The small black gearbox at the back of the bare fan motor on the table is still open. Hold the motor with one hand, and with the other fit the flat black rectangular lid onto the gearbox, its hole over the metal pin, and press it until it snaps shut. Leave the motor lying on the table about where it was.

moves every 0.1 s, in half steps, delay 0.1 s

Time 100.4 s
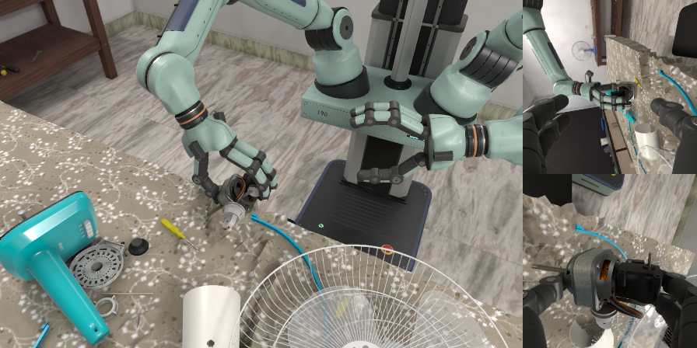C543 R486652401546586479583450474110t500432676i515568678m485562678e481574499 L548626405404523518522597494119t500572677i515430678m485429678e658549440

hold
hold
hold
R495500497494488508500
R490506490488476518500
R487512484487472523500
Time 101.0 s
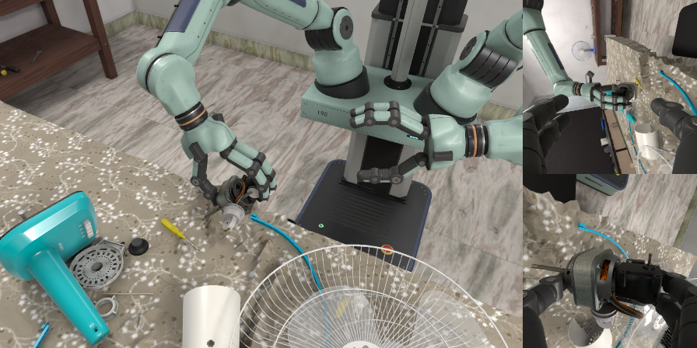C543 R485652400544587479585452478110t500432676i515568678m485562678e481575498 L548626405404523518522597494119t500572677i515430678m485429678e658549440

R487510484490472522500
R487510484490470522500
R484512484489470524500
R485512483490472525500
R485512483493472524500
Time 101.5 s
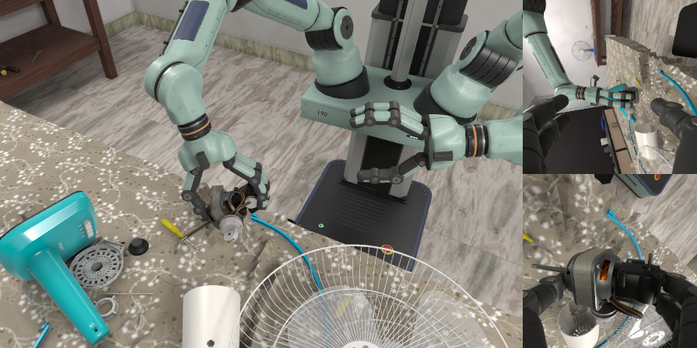C543 R482657396534592480594466504110t500432676i515568678m485562678e483577494 L548626405404523518522597494119t500572677i515430678m485429678e658549440

R486512481493472524500
R486514481492474526500
R486512481494474527500
R486512481494474530500
R487514479494474530500
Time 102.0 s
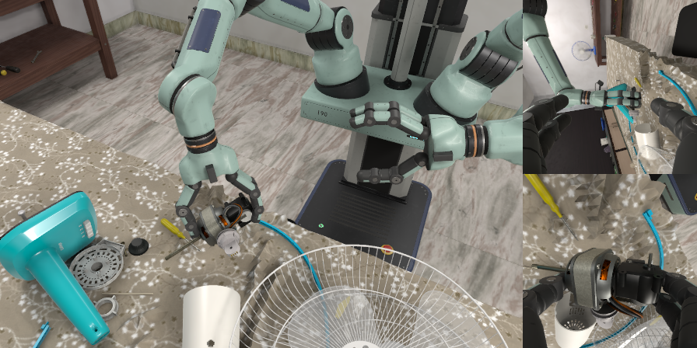C543 R477663391516597480594491532110t500432676i515568678m485562678e486579490 L548626405404523518522597494119t500572677i515430678m485429678e658549440

R487516479494476530500
R485516480494476530500
R486514478496478531500
R487516479495480528500
R489518481495484525500
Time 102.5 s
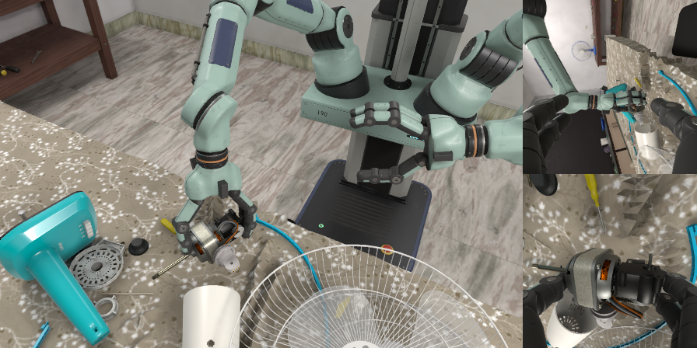C543 R473669385496597477584516552110t500433676i515568678m485562678e490579485 L548626405404523518522597494119t500572677i515430678m485429678e658549440

R488520485497488519500
R492524487498492513500
R493526488
R494526491
R494520494
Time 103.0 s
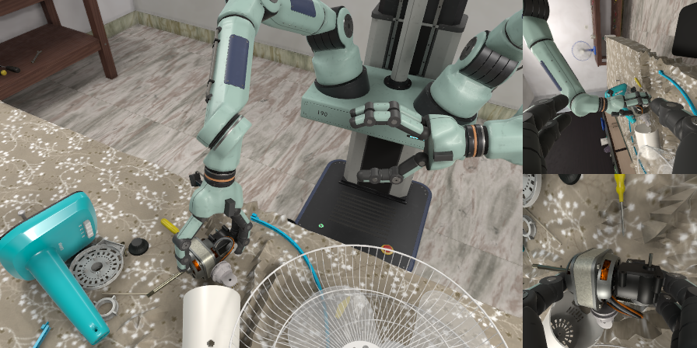C543 R470676380485596474575528560110t500433676i515568678m485562678e493582481 L548626405404523518522597494119t500572677i515430678m485429678e658549440

R496514495
R498508496
R500506500
R500502500
R500504500
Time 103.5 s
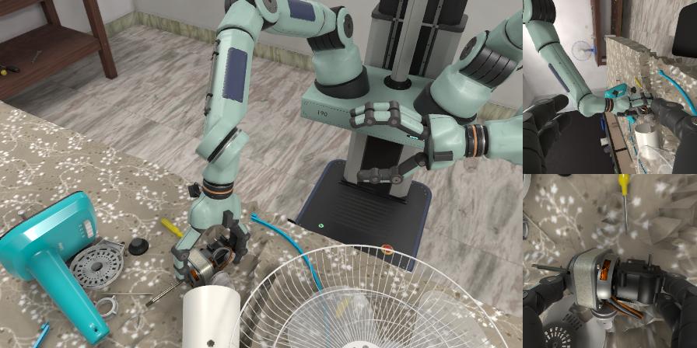C543 R469683378485595474575528560110t500433676i515568678m485562678e492586479 L548626405404523518522597494119t500572677i515430678m485429678e658549440

hold
R501504503
hold
hold
Rt500525500i500480501m500480500
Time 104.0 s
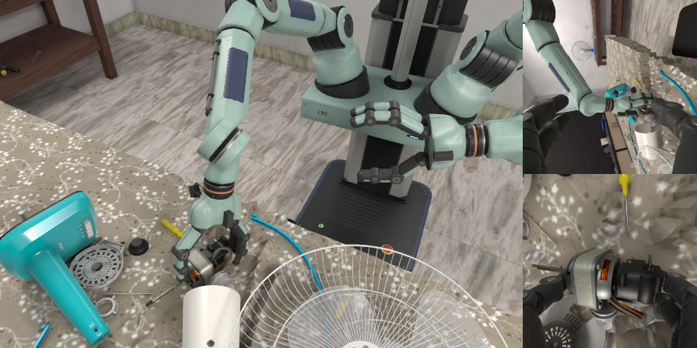C543 R469683378484595473575529560111t500432676i515569678m485562678e492586479 L548626405404523518522597494119t500572677i515430678m485429678e658549440

Rt500508501i500493501m500493501
Rt500499500i500500501m500500501
Ri500501500m500501500
R500504500
Rt500500501i500501500m500501500
Rt500498500i500502500m500503500
Rt500494500i500506500m500509500
Rt500491500i500508500m500515499
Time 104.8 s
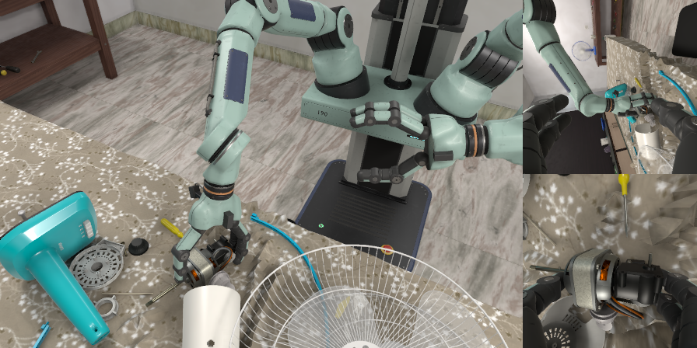C543 R469683378484595474575529560118t500428676i515572678m485565678e492586479 L548625405404523518522597494119t500572677i515430678m485429678e658549440

Rt500490500i500513499m500515499
Rt500492501i500514500m500512500
Rt500494501i500518498m500510500
Rt500493500i500517497
Ri500516495m500503500
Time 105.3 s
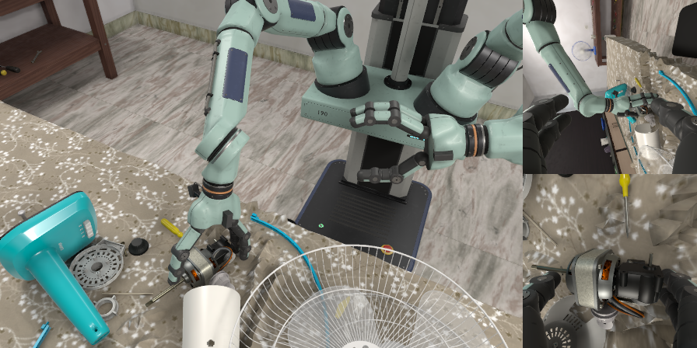C543 R469682378485595474575528560148t500415677i515585680m485586678e492586479 L548625405404523518522597494119t500572677i515430678m485429678e658549440

Ri500515495
Ri500514494
hold
Ri500512493
R502504501
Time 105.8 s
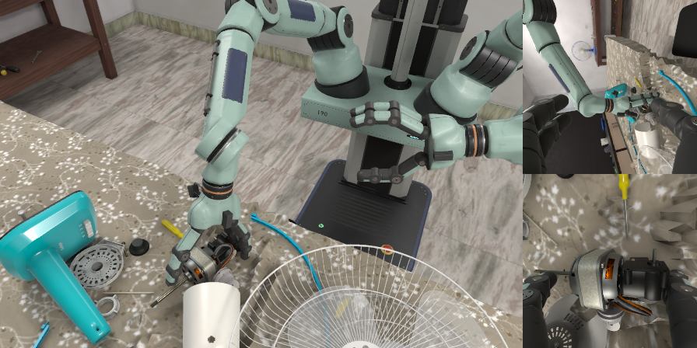C543 R469683379485596475575528560152t500411676i515594679m485588678e492586479 L548625405404523518522597494119t500572677i515430678m485429678e658549440

Ri500513492
R502502501i500511492
Ri500510492
R502500501i500509492
R502494501i500504493
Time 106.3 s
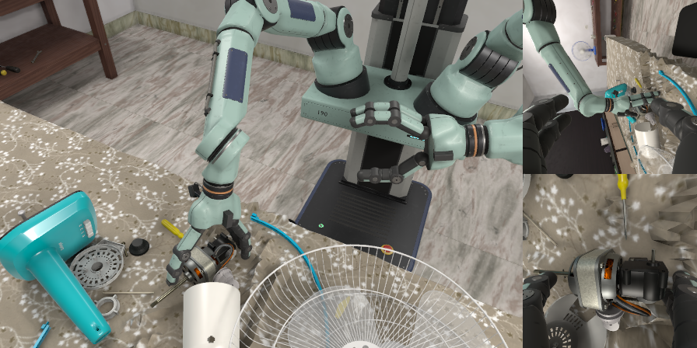C543 R469683379485596475575528560152t500411676i515601674m485588678e492586479 L548625405404523518522597494119t500572677i515430678m485429678e658549440

R502482504i500494500
R506464509i500488506
R508450513i500487507
R510440517i500491505
R512440518i500495503
